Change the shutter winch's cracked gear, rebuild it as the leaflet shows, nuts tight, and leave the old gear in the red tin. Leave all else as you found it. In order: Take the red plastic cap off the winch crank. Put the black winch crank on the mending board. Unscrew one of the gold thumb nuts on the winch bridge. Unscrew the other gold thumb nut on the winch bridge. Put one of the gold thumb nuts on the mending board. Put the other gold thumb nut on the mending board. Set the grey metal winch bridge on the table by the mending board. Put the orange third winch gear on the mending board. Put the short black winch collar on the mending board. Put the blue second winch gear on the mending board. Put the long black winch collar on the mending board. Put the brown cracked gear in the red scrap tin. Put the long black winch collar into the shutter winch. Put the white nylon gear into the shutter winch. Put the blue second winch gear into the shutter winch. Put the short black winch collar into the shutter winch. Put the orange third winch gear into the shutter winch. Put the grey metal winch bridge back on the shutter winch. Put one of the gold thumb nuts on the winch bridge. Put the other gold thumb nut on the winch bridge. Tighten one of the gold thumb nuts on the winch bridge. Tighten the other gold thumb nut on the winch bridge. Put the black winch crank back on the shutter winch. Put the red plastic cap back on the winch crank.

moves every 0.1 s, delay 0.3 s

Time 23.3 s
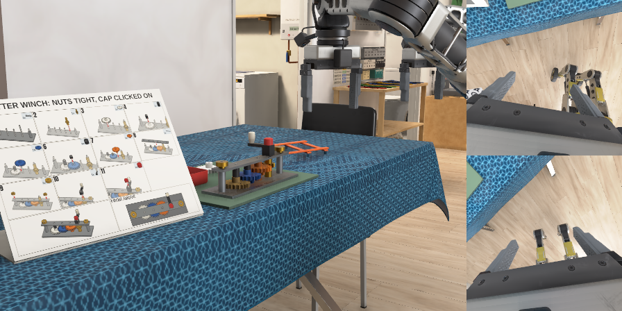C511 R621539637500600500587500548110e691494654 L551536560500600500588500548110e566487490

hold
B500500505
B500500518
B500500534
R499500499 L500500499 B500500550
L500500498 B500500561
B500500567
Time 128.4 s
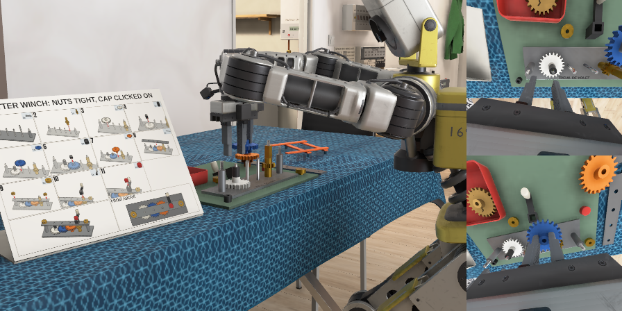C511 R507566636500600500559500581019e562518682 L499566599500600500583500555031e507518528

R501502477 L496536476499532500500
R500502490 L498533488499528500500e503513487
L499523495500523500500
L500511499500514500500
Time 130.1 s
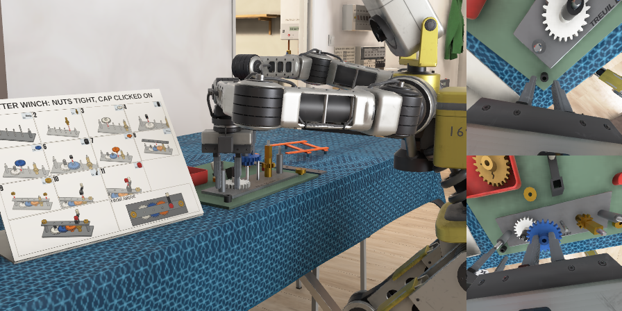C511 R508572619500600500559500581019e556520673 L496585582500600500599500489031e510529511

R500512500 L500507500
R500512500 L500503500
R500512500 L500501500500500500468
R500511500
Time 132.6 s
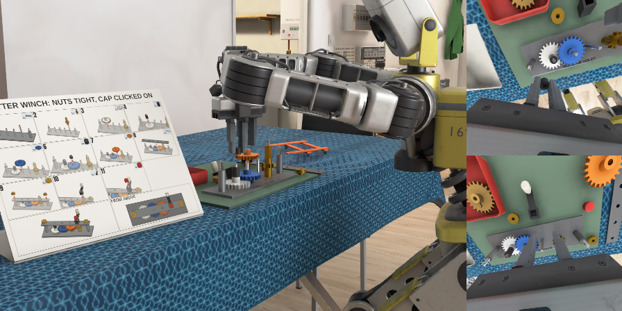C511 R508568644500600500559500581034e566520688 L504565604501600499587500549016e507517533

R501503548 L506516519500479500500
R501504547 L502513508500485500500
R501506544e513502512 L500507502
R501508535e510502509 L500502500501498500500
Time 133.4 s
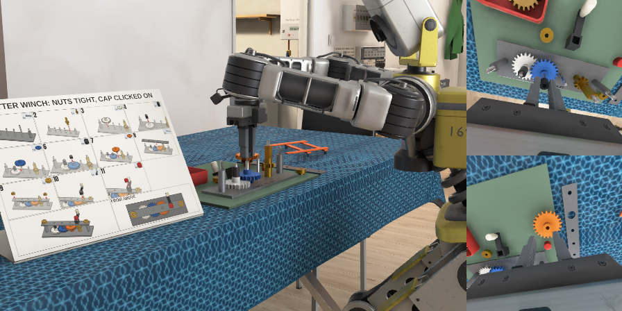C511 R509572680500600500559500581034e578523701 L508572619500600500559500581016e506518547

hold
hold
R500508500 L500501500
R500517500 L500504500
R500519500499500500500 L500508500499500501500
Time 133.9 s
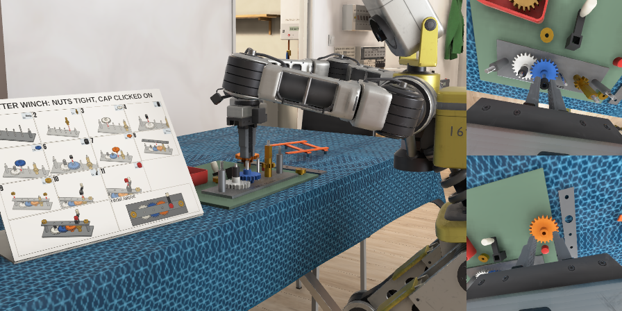C511 R509573681500600500559500581034e578523701 L508572619500600500559500581016e506518547

R500516500 L500511500
R500511500 L500512500500500500500
R500508500 L500512500
L500510500
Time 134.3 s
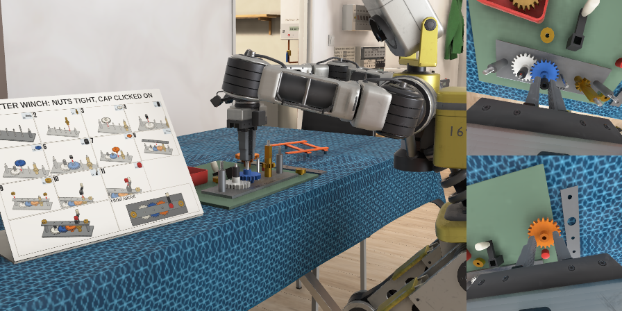C511 R509580681500600500559500581034e578527702 L508575619500600499559501581016e506519547

L500507500
hold
hold
R500500500500500500466 L500500500
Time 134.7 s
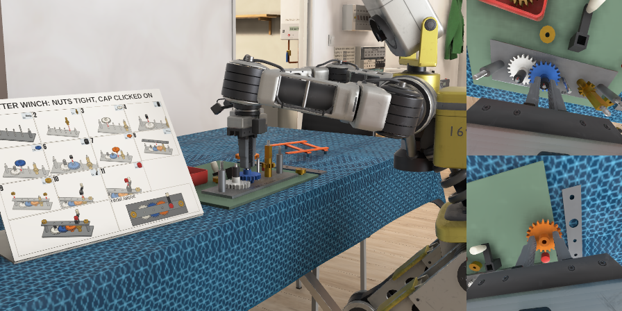C511 R509582681500600500559500581034e578528702 L508579619500600500559500581016e506521547

hold
hold
hold
hold
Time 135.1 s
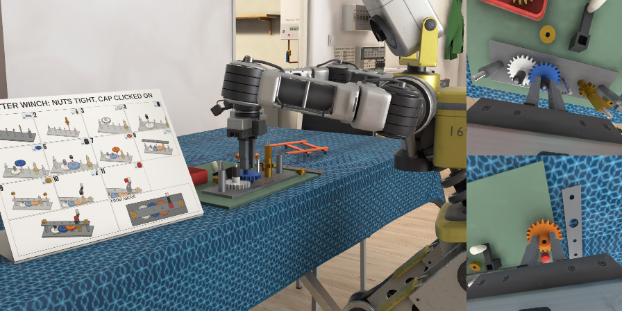C511 R509582681500600500559500581019e578528702 L508579619500600500559500581016e506521547

hold
R500494500 L500500500500500500515
R501486499 L500499500
R501474496 L500494500
R501465491 L500487499
R502460479 L498477497
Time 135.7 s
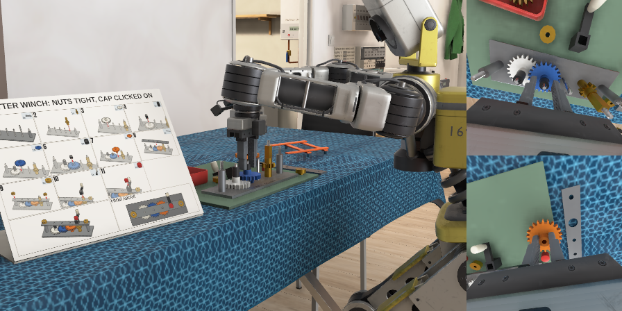C511 R509579681500600500559500581019e578526702 L508579619500600500559500581031e506521547

R503461468 L496468493
R504468458 L492462484e504481484
R505475453 L488462474
R506482449e487485483 L484468466
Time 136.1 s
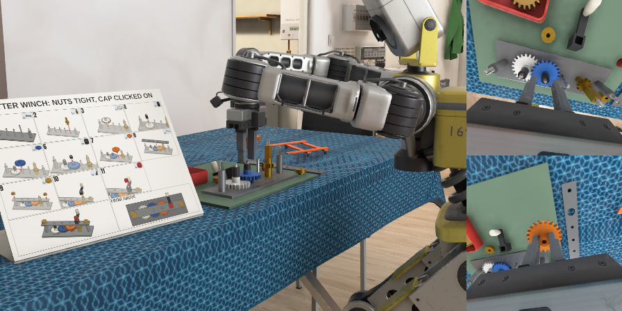C511 R510564673500600500559500581019e577519699 L507570618500600500559500581031e506518546

R505487448e486486481 L482474462
R505493447e484490479 L480480458
R506498447e484495479 L479485457
R505505450e484496478 L478489456
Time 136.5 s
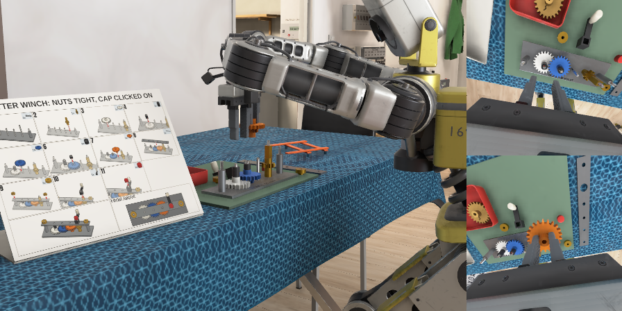C511 R512555652500600500559500581019e571513692 L501556604500600500559500581031e508512533

R504512458e486501481 L479492455
R503517475 L480495457
R501519492 L481498461
R500515500 L485500471
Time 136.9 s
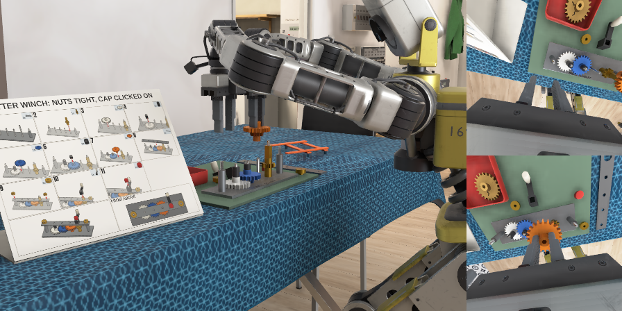C511 R515557631500600500559500581019e564511683 L492551585500600500559500581031e511513518

R500509501 L490503481
R500505501 L496502491
R500502501500499500500
hold
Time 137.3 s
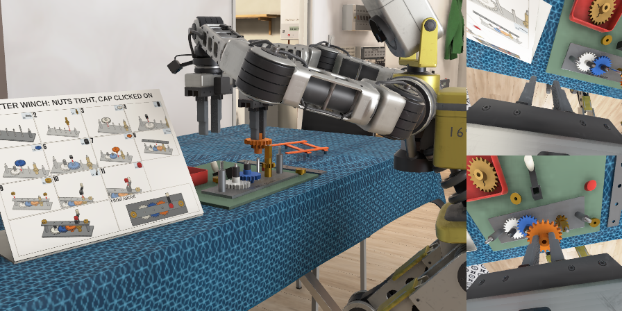C511 R515563629500600500559500581019e563515682 L486551572500600500559500581031e514516509

R500499500
hold
R500501500
R500504500
R500509500
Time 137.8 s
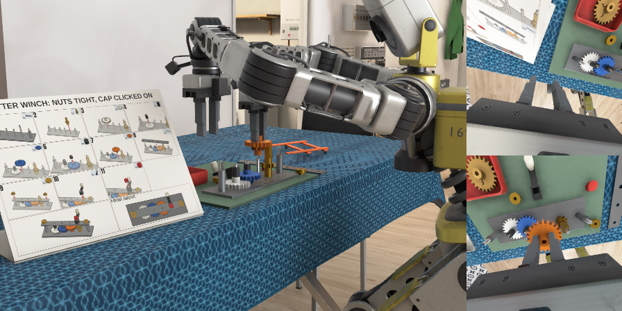C511 R515563629500600500558500581019e563515683 L486551571500600500559500581031e514516509

R500512500
R500513500
R500512500
R500512500
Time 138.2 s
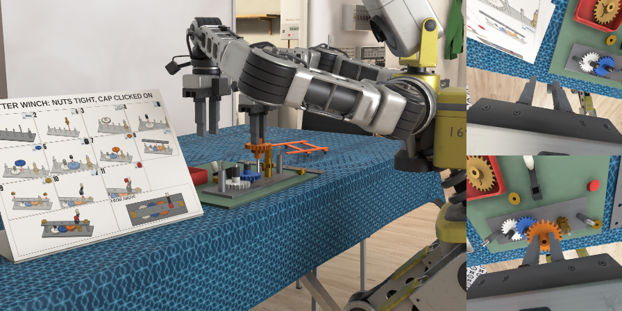C511 R515567629500600500558500581019e563516683 L486551571500600500559500581031e514516509

R500513500
R500513500
R500513500
R500512500
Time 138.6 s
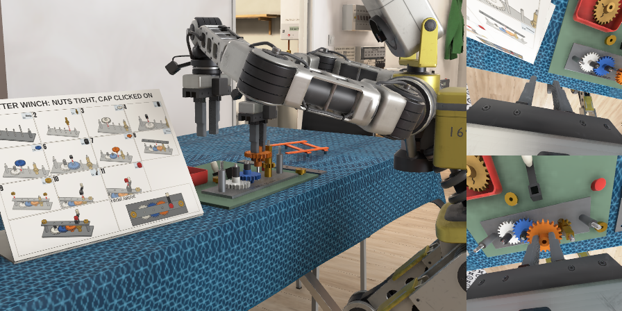C511 R515572629500600500558500581019e562519684 L486551571500600500559500581031e514516509

R500512500
R500511500
R500508500
R500504500
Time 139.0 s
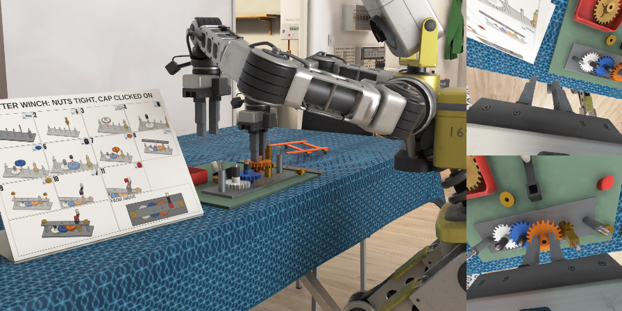C511 R515578629500600500558500581019e562522684 L486551571500600500559500581031e514516509

hold
hold
R500501500500500500515
hold
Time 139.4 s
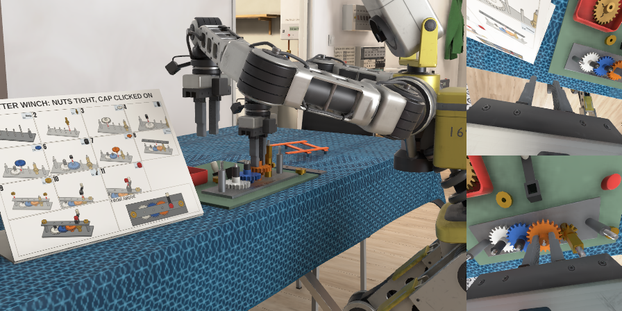C511 R515580629500600500558500581019e562523684 L486551571500600500559500581031e514516509

hold
hold
R500497500
R500492500
R500484500
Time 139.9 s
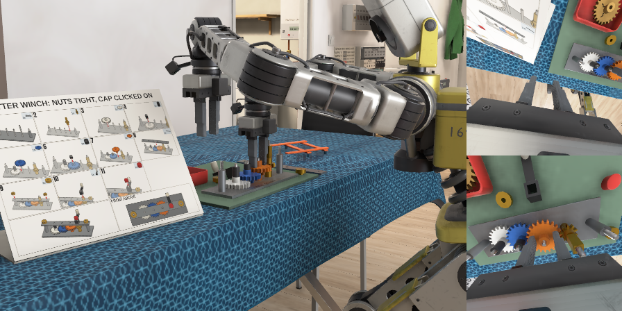C511 R515580629500600500558500581034e562523684 L486551571500600500559500581031e514516509

R500476500
R500469500
R500463500
R504468510
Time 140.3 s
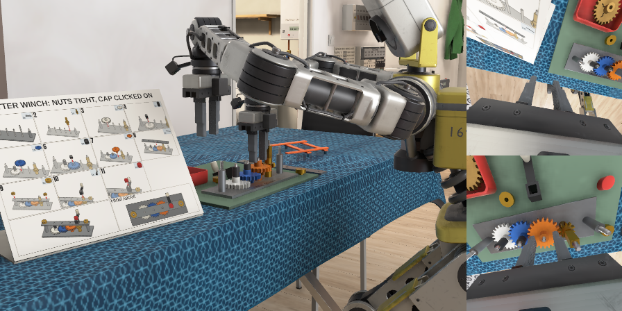C511 R515574629500600500558500581034e562520684 L486551571500600500559500581031e514516509

R510482530e519490521
R515495546500501500516
R517502550
R517506549
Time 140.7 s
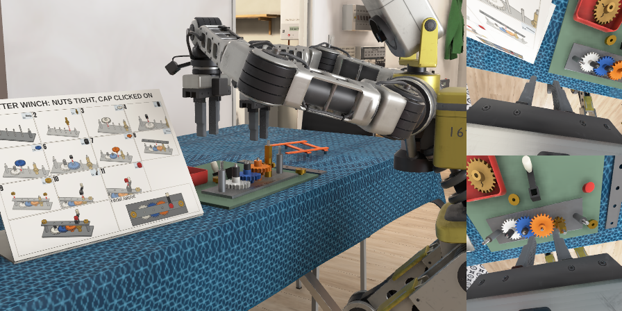C511 R517562634500600500558500581034e566514687 L486551571500600500559500581031e514516509

R517509550
R516511549
R516514548
R516519546
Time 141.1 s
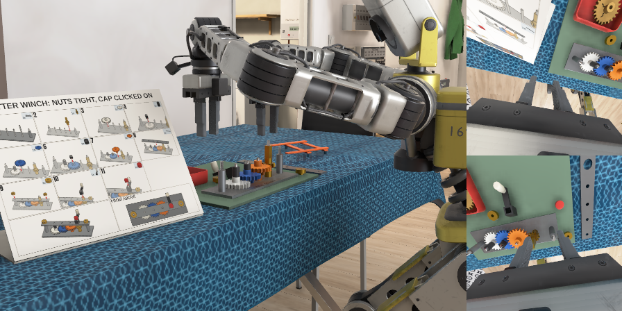C511 R524563656500600500559501581050e580518701 L486551571500600500559500581031e514516508

R515524544e531511517
R512530537501501500500
R510534529
R507533519
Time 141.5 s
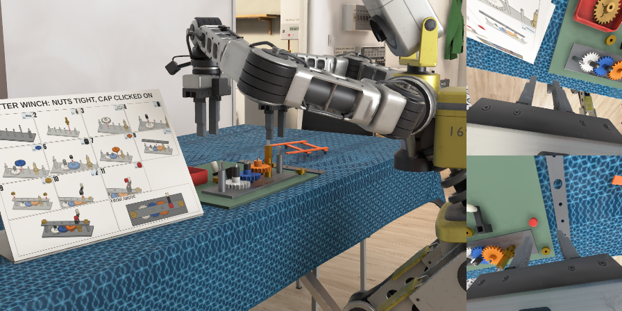C511 R531571676500600499559501581050e594523710 L486551571500600500559500581031e514516508

R503525510
R500515503
R500507500
hold
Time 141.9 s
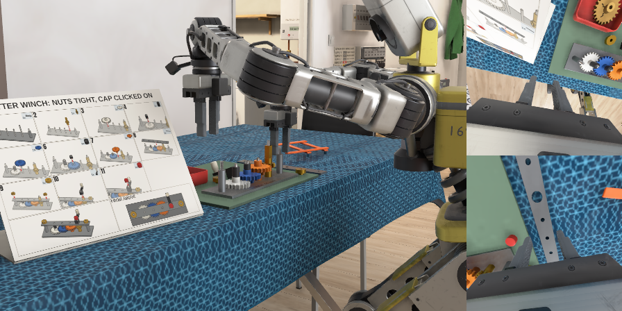C511 R534584685500600500560500580050e600529713 L486551571500600500559500581031e514516508

hold
hold
R500509500
R500517500499500500500
R500517500
